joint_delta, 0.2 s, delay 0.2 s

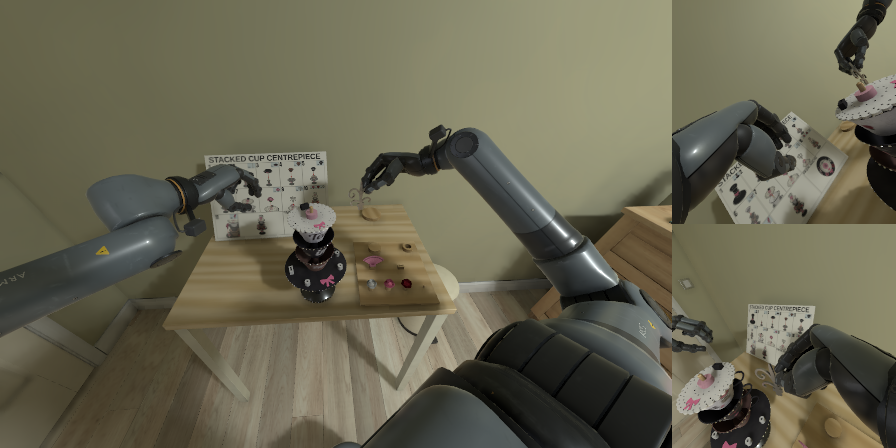R joints -16 66 42 119 104 -66 38, 486 -390 1027, 15 75 -65, 99 -17 3, 0, tips 16 40 122, 24 53 124, 6 52 124, -13 42 57. L joints 81 50 -74 108 49 -19 44, 599 -130 1023, 29 -50 -82, -40 71 -58, 19, tips 17 -29 123, 25 -65 124, 6 -65 124, -13 -40 67. Torso joints 536. Base. Head -34 39. Camera 122 -48 1303, 65 -44 -62, -56 -83 0

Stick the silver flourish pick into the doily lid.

R658613396447577506515500t506535479i498480490m500480488r500499500 L501501500501501500500499t500500500i500500500m500500500r500500500 B500500500
